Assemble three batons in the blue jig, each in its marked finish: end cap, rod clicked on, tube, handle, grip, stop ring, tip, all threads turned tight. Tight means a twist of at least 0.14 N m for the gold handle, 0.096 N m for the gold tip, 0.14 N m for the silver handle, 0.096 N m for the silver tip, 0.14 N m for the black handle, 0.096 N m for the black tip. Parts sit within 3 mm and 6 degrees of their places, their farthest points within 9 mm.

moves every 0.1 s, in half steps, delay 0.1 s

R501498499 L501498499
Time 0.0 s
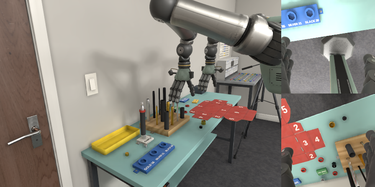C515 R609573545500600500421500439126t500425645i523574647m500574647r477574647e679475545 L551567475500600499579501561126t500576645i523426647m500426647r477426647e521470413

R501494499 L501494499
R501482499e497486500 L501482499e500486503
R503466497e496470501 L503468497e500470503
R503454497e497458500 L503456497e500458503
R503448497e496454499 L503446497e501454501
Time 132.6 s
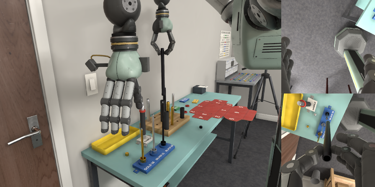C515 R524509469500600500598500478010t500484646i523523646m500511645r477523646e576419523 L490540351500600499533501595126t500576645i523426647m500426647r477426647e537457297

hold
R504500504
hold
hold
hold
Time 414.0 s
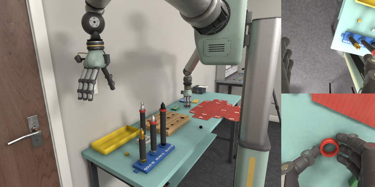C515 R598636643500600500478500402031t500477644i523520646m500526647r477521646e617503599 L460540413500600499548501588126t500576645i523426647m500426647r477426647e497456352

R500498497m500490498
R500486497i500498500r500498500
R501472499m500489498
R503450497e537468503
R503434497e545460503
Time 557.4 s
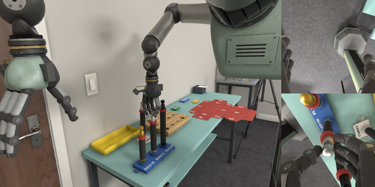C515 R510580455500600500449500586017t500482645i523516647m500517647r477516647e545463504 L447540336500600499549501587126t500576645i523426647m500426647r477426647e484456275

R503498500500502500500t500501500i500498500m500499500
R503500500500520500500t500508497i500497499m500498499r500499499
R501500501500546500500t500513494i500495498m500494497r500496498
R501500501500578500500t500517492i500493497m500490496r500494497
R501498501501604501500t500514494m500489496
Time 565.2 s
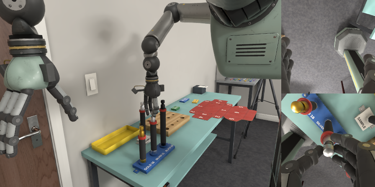C515 R510580455500600500487500599014t500485644i523511645m500517647r477512645e544464504 L447540336500600499548501587126t500576645i523426647m500426647r477426647e484456275

R501498501499612501500i500496499m500486496r500496499e509518511
R501498501499610501500m500484495
R501498501501612501500i500498500r500498500
R503498503501614501500t500512495
R503498503500614500500
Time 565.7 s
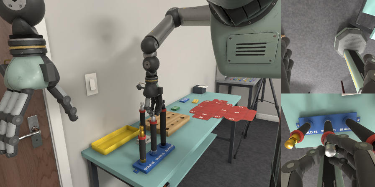C515 R510580455500600501579500562014t500487644i523506644m500519647r477506644e547470507 L447540336500600499548501587126t500576645i523426647m500426647r477426647e484455275

R503498503499614501500e507516504
R503498503500612503500
R503498503501612501500i500499500m500483494r500499500
R504500501500614500500
R504498501500612500500
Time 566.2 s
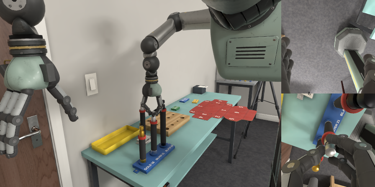C515 R509580456500600500592500460013t500487644i523505644m500519647r477505644e549475509 L447540335500600499548501587126t500576645i523426647m500426647r477426647e485457275

R503498503501612501500e504518504
R504500504501614501500
R506498503501614501500e503502503
R506498500501612501500e494490497
R504498499501614501500
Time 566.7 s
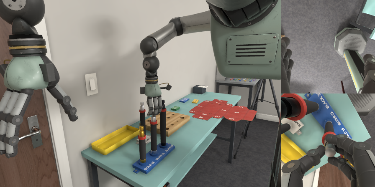C515 R510580456500600500510500401013t500487644i523505644m500519647r477505643e550477510 L447540336500600499548501587126t500576645i523426647m500426647r477426647e484456275

R506498500501614501500e501508501
R504500501501614501500e496492499
R504498501501612501500
R506498500500612500500t500512495m500482494e501506501
R504500499500612500500e500504500 Le497496503
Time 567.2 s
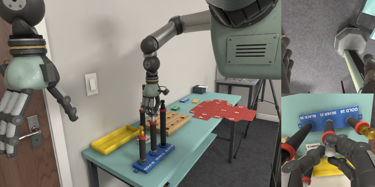C515 R510580456500600500418500443013t500487644i523505644m500519647r477505643e550478510 L447540336500600499548501587126t500576645i523426647m500426647r477426647e484456275

R503498497501614501500e493494496
R504498499501608501500e494496497
R503500500500588500500
R503500500500560500500
R503498500500532500500
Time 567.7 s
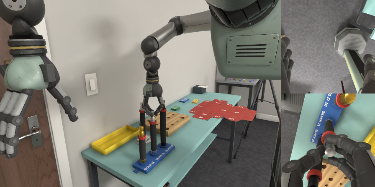C515 R510580455500600500407500536013t500487644i523505644m500518647r477505643e550479510 L447540335500600499548501587126t500576645i523426647m500426647r477426647e484456275

hold
hold
R503500500500500500500t500509497m500486496
Rt500503499m500495499
Rt500499500m500501500
R504500501500496500500i500501500r500501500
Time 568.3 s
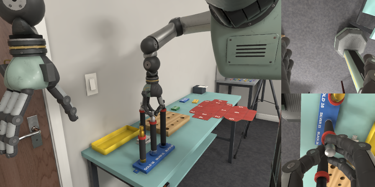C515 R510580455500600500408500540015t500486645i523505644m500519648r477505643e550479510 L447540335500600499549501587126t500576645i523426647m500426647r477426647e484456275

R503500503500478500500t500499500i500502500m500501500r500502500
R503498503500454500500
R501498504500424500500t500497499i500504500m500503499r500504500e494482497
R499498504499398499500t500492499i500511501m500506499r500510501
R497498503499386499500t500489500i500513502m500507499r500513502
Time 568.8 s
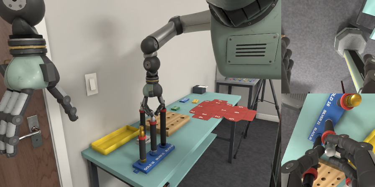C515 R510580456500600500403500476025t500481644i523512644m500524647r477512644e549476509 L447540336500600499548501587126t500576645i523426647m500426647r477426647e484455275

R499500499499386499500t500492501i500512503m500503500r500512503e490480493
R500498500500386500500t500496501m500499500
R500498500500386500500i500504501m500497500r500504501
R503498500499384499500i500502500m500497500e490480490
R503500500499386499500
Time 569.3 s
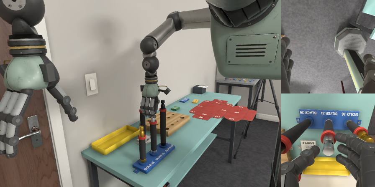C515 R509580456501600500465501406031t500475645i523521647m500524647r477521646e547471507 L447540336500600499548501587126t500576645i523426647m500426647r477426647e484456275

R503498500499386501500i500501500r500501500
R504498501500386500500e493478493
R504498501500384500500
R503500500499384499500e489476486
R503500500499386499500
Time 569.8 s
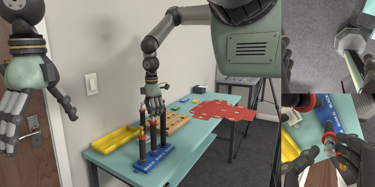C515 R509580456500600500566500425030t500475645i523522647m500523647r477522646e545465505 L447540336500600499549501587126t500576645i523426647m500426647r477426647e484456275

R503498500500384500500e499496499
R504498501500388500500
R506500503500386500500e499498499
R504498501500386500500e500504500
R503498500499386499500
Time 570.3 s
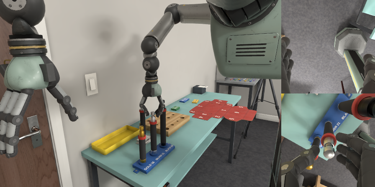C515 R510580456500600500597500524030t500475645i523522647m500523647r477522646e545464505 L447540336500600499548501587126t500576645i523426647m500426647r477426647e484456275

R503498500499386499500e499504499
R501498501500386500500
R503500503500386500500
R501498501500386500500e500506500
R503498500499386499500
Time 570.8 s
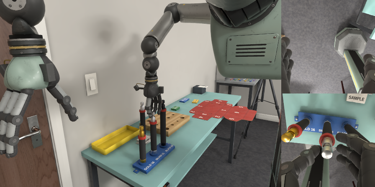C515 R509580456500600501524499597030t500475645i523522647m500523647r477522646e545463504 L447540335500600499548501587126t500576645i523426647m500426647r477426647e484456275

R504500501499392499500
R501498501499412501500
R503498500499438501500
R503500500500468500500
R503500500
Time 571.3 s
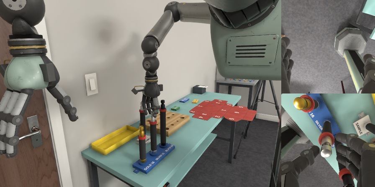C515 R509580456500600500456500590030t500475645i523522647m500523647r477522646e544461503 L447540335500600499549501587126t500576645i523426647m500426647r477426647e484456275

hold
hold
R507498499t500504500i500497500m500496500r500497500
R510498496t500507500i500493500m500493500r500493500
R508498497t500510500i500490500m500490500r500490500
Rt500505500i500495500m500495500r500495500
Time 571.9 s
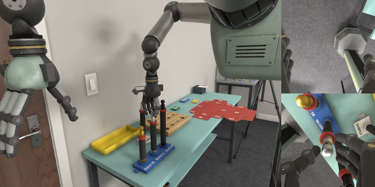C515 R510580455500600500456500590022t500479645i523518647m500519647r477518647e544461503 L447540336500600499548501587126t500576645i523426647m500426647r477426647e484456275

Rt500505500i500495500m500494500r500495500
R503500500500502500500t500503498i500499499m500497498r500499499
R503500500500520500500t500510496i500496498m500494497r500496498
R503500500500546500500t500515493i500494497m500491496r500494497
R501500501500576500500t500515493i500494498m500489496
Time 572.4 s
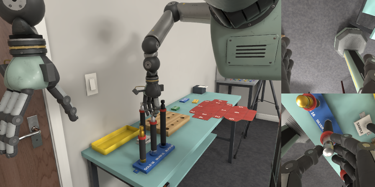C515 R510580455500600500466500594015t500484644i523512645m500517647r477512645e544462503 L447540336500600499548501587126t500576645i523426647m500426647r477426647e484456275

R501498501501600501500m500487496r500495499
R501498501500612503500t500512495i500497499m500485495
R501498501500614503500e507520510
R501498501500616500500m500484495
R501498501500614500500
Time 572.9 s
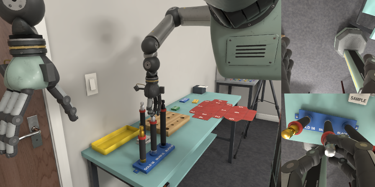C515 R510580455500600500559500581013t500487643i523506643m500518647r477506644e546468506 L447539336500600499549501587126t500576645i523426647m500426647r477426647e484456275

R501498501501614501500
R503498503501612501500e506518506
R503498503499614501500
R503498503500614503500
R503498503501614501500e506518506
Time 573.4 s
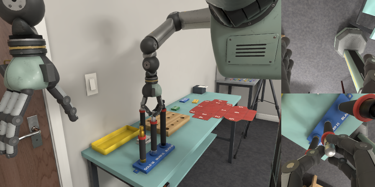C515 R510580456500600500599500486013t500487643i523506643m500518647r477506644e549474509 L447540335500600499548501587126t500576645i523426647m500426647r477426647e484456275

R504498504501614501500i500499500m500483494r500499500
R504500501501614501500
R504498501501614501500e507516504 Le497498506
R504498501500614503500e501502501
R504498501500616503500e497494500
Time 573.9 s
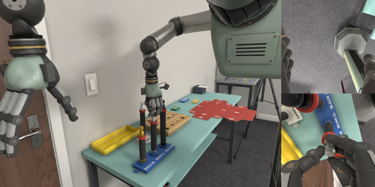C515 R510580456500600500535500406013t500487644i523505643m500518647r477505644e550478510 L447540335500600499548501587126t500576645i523426647m500426647r477426647e484456275

R504498501501616501500
R506498500500616500500e500508500
R506498500500612500500e496490499
R506500500501614501500
R506498500501614501500e500508500
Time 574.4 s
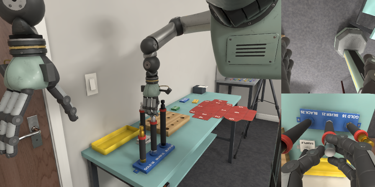C515 R510580456500600500434500425014t500487644i523505643m500518647r477505644e550478510 L447540336500600499548501587126t500576645i523426647m500426647r477426647e484456275

R506498500500616500500e496498499
R503500500500614500500e493492496
R504498499501610501500
R504498499501588501500
R503500500500560500500e500508500
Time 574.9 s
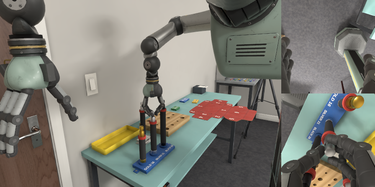C515 R511580456500600500402500519013t500487644i523505643m500518647r477505644e550479510 L447540336500600499549501587126t500576645i523426647m500426647r477426647e484455275

R503500500500532500500
R503498500500512500500t500511496m500482494
hold
hold
Rt500509497m500486496
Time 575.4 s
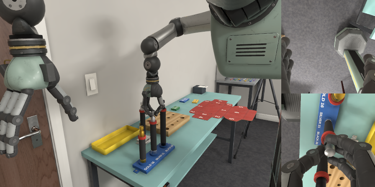C515 R510580455500600500408500539014t500486644i523505643m500518648r477505644e550479510 L447540336500600499548501587126t500576645i523426647m500426647r477426647e484455275

Rt500503499m500495499
Rt500500499m500501500
R504500501500496500500t500499500i500501500r500501500
R504500501500478500500i500502500m500501499r500502500
R503500503499456499500t500499499
R500498503499424499500t500497499i500504500m500503499r500504500e493484496
R497498503500400500500t500492500i500510502m500506500r500511502
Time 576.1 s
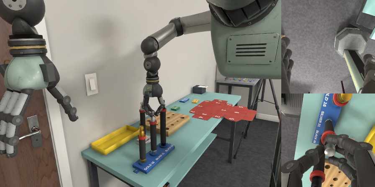C515 R511581456500600500401500516018t500484644i523507643m500520647r477506644e550478510 L447540336500600499548501587126t500576645i523426647m500426647r477426647e484455275

R497498503500388500500t500491500i500513502m500506500r500513502
R499498499500386500500t500493501i500511502m500503500r500512502e491482494
R500498500500386500500t500497501i500508502m500499500
R501498499499386499500m500497500r500504501e489480489
R503498500499388499500
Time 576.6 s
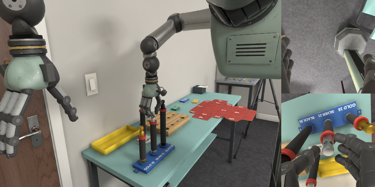C515 R509581456500600500446500416030t500476645i523521646m500524647r477521646e548473508 L447540336500600499548501587126t500576645i523426647m500426647r477426647e484456275

R503498500500386500500e490480490
R504498501500386500500i500501500r500501500
R504500501499386499500e491476492
R503498500499386499500
R503498500500384500500
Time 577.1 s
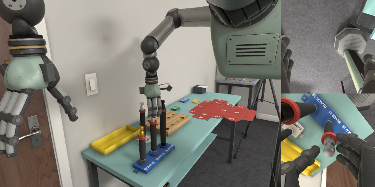C515 R509580456500600500539500408029t500476645i523522646m500522647r477522646e546466506 L447540336500600499549501587126t500576645i523426647m500426647r477426647e484455275

R503500500500386500500e490478487
R504498501500386500500e496490493
R504498501500386500500
R504498501499386499500
R501498501499388499500e501508504
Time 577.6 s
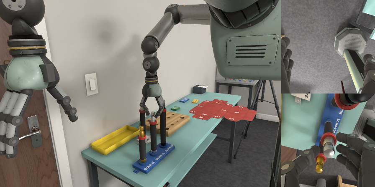C515 R510580456500600501600500491029t500476645i523522646m500522647r477522646e544463504 L447540335500600499548501587126t500576645i523426647m500426647r477426647e485456275

R501498501500388500500
R504500501500386500500
R503500500500384500500e501504504
R503500500499386499500
R504500501499388499500e501504501
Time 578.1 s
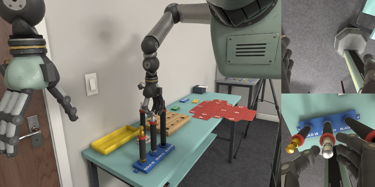C515 R509580456500600500556500583029t500476645i523522646m500522647r477522646e545464504 L447540335500600499548501587126t500576645i523426647m500426647r477426647e484455275

R501498501500386500500e501504501
R504498501500390500500
R503498500500412500500
R503498500500438500500
R501498501500468500500
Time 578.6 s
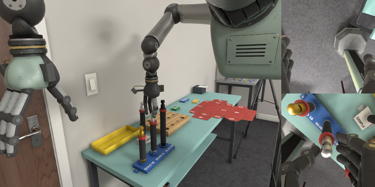C515 R509580456500600501462499592029t500476645i523522646m500522647r477522646e544463504 L447540336500600499549501587126t500576645i523426647m500426647r477426647e484456275

hold
hold
hold
R507500499
R510500496
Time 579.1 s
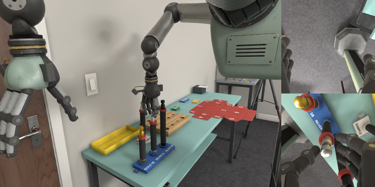C515 R510580456500600501458499591029t500476645i523522646m500522647r477522646e544462504 L447540336500600499548501587126t500576645i523426647m500426647r477426647e484456275

hold
hold
hold
Rt500509500i500486498m500485497r500486498
Ri500482495m500480493r500482495
Ri500482494m500480492r500483494
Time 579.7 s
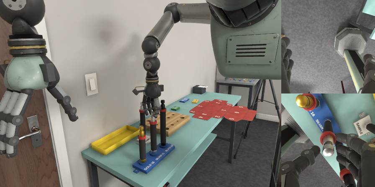C515 R510580455500600501458499591015t500480645i523513645m500513645r477513645e544462503 L447540336500600499548501587126t500576645i523426647m500426647r477426647e484456275

Rt500507499i500485494m500481491r500485494
Rt500512498m500481491
Rt500517496m500482490
Rt500522493m500482490
Rt500525490
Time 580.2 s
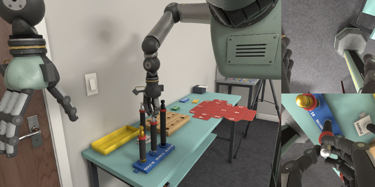C515 R510580455500600500458500591013t500481647i523498639m500512644r477498639e544462504 L447540336500600499549501587126t500576645i523426647m500426647r477426647e484456275

Rt500526488m500480490
hold
hold
hold
hold
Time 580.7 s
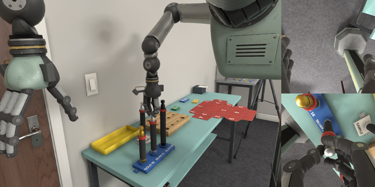C515 R510580455500600501458499591013t500487645i523498639m500517645r477498639e544462504 L447540336500600499548501587126t500576645i523426647m500426647r477426647e484456275

R503498500500516500500
R503498500500536500500
R501498501499560501500
R501498501499580501500e504514504
R503498500500590500500
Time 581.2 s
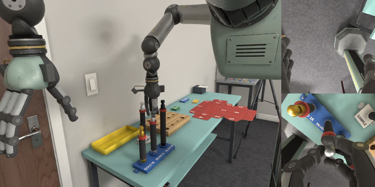C515 R510580455500600500499500600013t500487645i523498639m500517645r477498639e545465505 L447540336500600499548501587126t500576645i523426647m500426647r477426647e484456275

R503498500500594500500
R501498501501592501500
R501498501501594501500
R501498501500594500500
R503498503499594501500e506512506
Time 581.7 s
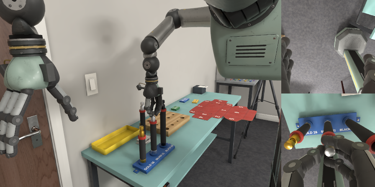C515 R510580455501600500576500564013t500487645i523498639m500517646r477498639e547470507 L447540336500600499548501587126t500576645i523426647m500426647r477426647e485456275

R503498503501594501500
R504498501501588501500
R503498500500570500500
R501498501500550500500
R501498501500536500500
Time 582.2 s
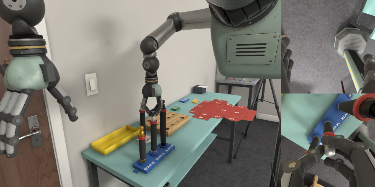C515 R509580456501600500600499499013t500487645i523498639m500517646r477498639e548474508 L447540336500600499548501587126t500576645i523426647m500426647r477426647e484455275

R503498503501532501500
R504498501501532501500
R504498501499532501500
R503498500499532501500
R503498500500532500500
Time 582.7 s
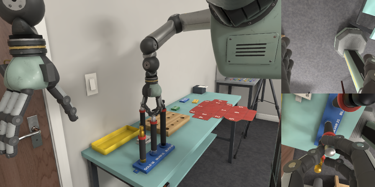C515 R509580456500600500594500465013t500487645i523498639m500517646r477498639e549475509 L447540336500600499548501587126t500576645i523426647m500426647r477426647e484455275

R504498501500532500500
R504498501501532501500
R504498501501532501500e497498497
R503498500500532500500
R501498501500532500500
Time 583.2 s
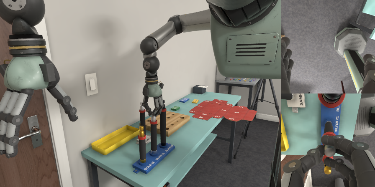C515 R510580456500600500581500441013t500487645i523498639m500517646r477498639e549476509 L447540336500600499548501587126t500576645i523426647m500426647r477426647e484455275

R503498503500532500500
R504498501500530500500
R504498501500530503500
R503498500500500500500
hold
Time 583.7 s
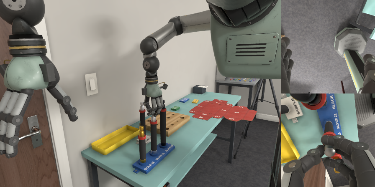C515 R510581456500600500567500426013t500487645i523498639m500517646r477498639e550478509 L447540336500600499548501587126t500576645i523426647m500426647r477426647e484455275

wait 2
R504498501
hold
R504498501500504500500
R504498501500510500500
R503498500500512500500
